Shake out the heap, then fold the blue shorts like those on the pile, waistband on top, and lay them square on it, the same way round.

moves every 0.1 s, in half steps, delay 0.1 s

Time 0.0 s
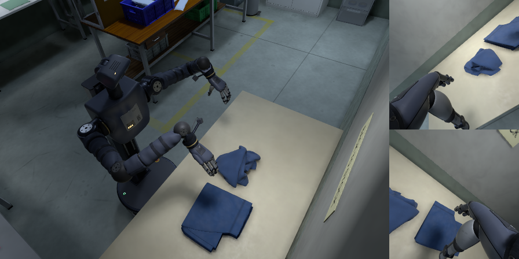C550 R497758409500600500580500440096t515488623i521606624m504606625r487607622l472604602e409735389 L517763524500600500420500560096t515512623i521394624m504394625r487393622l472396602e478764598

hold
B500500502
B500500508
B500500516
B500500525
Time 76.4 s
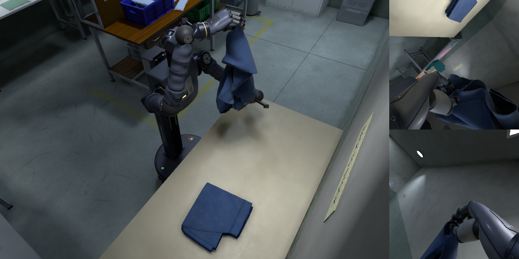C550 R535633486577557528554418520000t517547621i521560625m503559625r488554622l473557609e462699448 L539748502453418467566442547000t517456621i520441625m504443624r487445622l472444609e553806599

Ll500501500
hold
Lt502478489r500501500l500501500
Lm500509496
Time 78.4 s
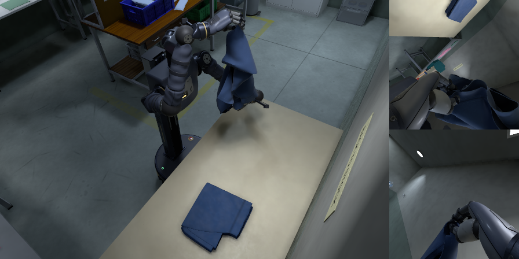C550 R535633486577557528554418520000t517547621i521560625m503559625r488554622l473557609e462699448 L539748502453418467566442547000t518457622i523442626m504443625r487449622l472447609e553806599

hold
hold
hold
hold
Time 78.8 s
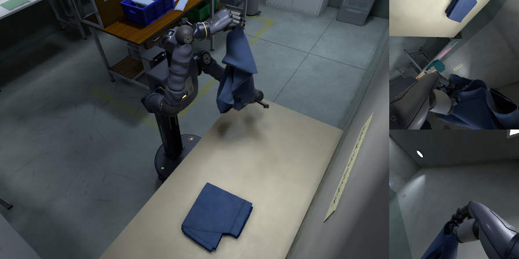C550 R535633486577557528554418520000t517547621i521560625m503559625r488554622l473557609e462699448 L539748502453418467566442547000t518457622i523442626m504443625r487449622l472447609e553806599

hold
hold
hold
hold
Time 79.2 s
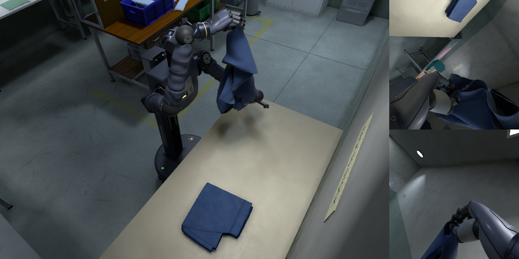C550 R535633486577557528554418520000t517547621i521560625m503559625r488554622l473557609e462699448 L539748502453418467566442547000t518457622i523442626m504443625r487449622l472447609e553806599

hold
hold
hold
hold
hold
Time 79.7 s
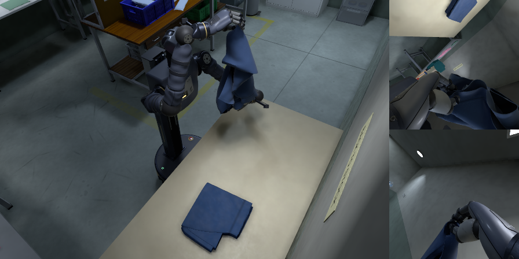C550 R535633486577557528554418520000t517547621i521560625m503559625r488554622l473557609e462699448 L539748502453418467566442547000t518457622i523442626m504443625r487449622l472447609e553806599

hold
hold
hold
hold
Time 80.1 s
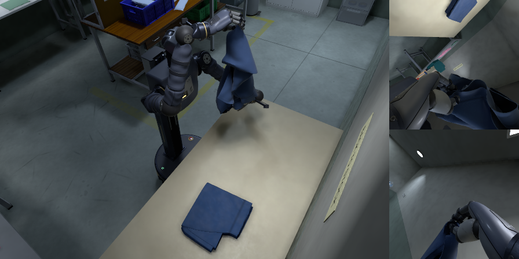C550 R535633486577557528554418520000t517547621i521560625m503559625r488554622l473557609e462699448 L539748502453418467566442547000t518457622i523442626m504443625r487449622l472447609e553806599

hold
hold
hold
hold
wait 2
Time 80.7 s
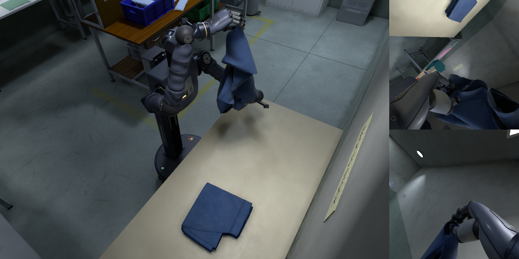C550 R535633486577557528554418520000t517547621i521560625m503559625r488554622l473557609e462699448 L539748502453418467566442547000t518457622i523442626m504443625r487449622l472447609e553806599

hold
hold
R496506496500502500500 L504496500493494491500
R493516491500506498500 L508490503483488483500
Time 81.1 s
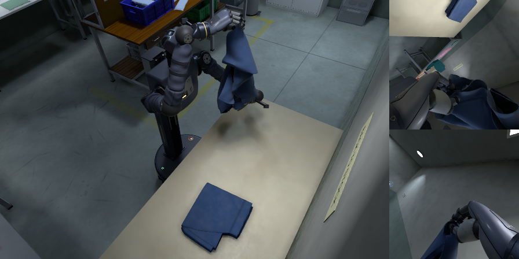C550 R535633486577557528554418520000t517547621i521560625m503559625r488554622l473557609e462699448 L540748502452419467566442548000t518457622i523442626m504443625r487449622l472447609e553806599

R489522487500508498500 L510486503480486480500
R487524483500506498500 L512486503480486480500
R487526483500506500500 L514484505482484478500
R488528481500506500500 L513482507482484478500
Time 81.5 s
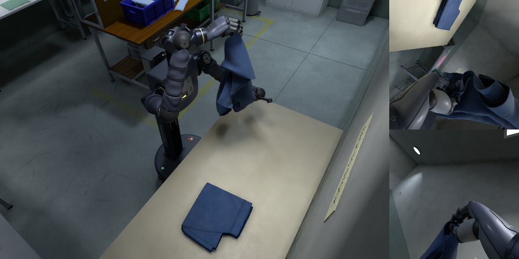C550 R532638483579556524553417517000t517547621i521560625m503559625r488554622l473557609e459703443 L542745502443422473551441563000t518457622i523442626m504444625r487449622l472447609e553806597

R486532481500506500500 L515480509482486480500
R484534479500508500500 L515480507482486480500
R484536475500508500500 L517478507480484480500
R482538474500506500500 L517478509480486480500
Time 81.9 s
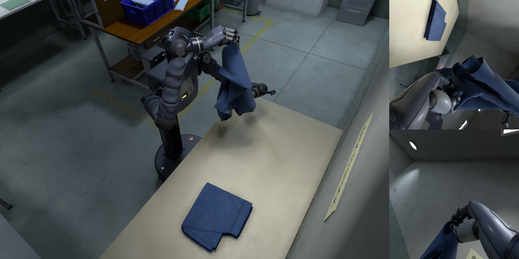C550 R530645479580556520554417514000t517547621i521560625m503560625r488554622l473557609e455709437 L545741504435428476535444575000t519457621i523442626m504444625r487449622l472447609e555804597

R482538474500506500500 L519478510482486478500
R482540474500506498500 L519476510482486478500
R482542474500506498500e476542476 L519474510480484480500
R482544472500508500500e476542478 L519474510480484480500
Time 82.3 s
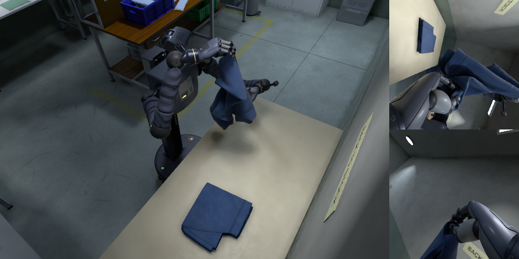C550 R526655472582555516554416511000t517547621i521560625m503560625r488554622l473557609e449717431 L549736506425437479516453587000t519457621i523442626m504444625r487449622l472447609e556803596

R482544472500508500500 L519474512482486480500t500477489
R482544474500506500500 L519472512482486480500
R482544474500506500500 L519472510482486480500
R482544472500506500500 L519472510480486478500t500477488i497520492l500501500
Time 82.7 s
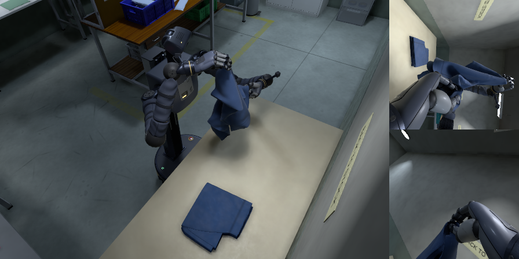C550 R522665466583555511554416508000t517547621i521560625m503560625r488554622l473557609e442726427 L553730509419446479499465594000t519456622i523441626m504444625r487449622l472447609e558801594

R484544475500506500500 L519470510480484478500m501509496r500501500
R484546475500506500500 L519470510482484480500
R484544477500508500500 L519472510482486480500t501477488
R486542479500508500500 L517470509480486480500
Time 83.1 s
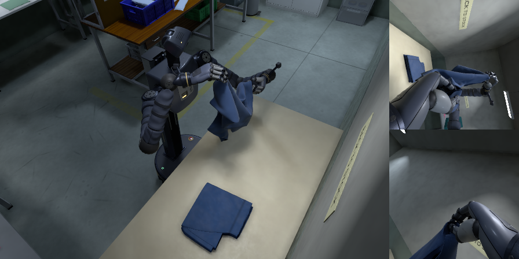C550 R519675459584554507554416505000t517547621i521560625m503560625r488554622l473557609e433735424 L558725510413456477484481597000t518456622i519441626m504445625r487450622l472448609e560798592

R488542479500506500500 L515470507480486480500
R488542479500506498500 L516472505482486480500
R490540481500506498500 L516470505482484480500
R491538485500508500500 L514470505480484480500
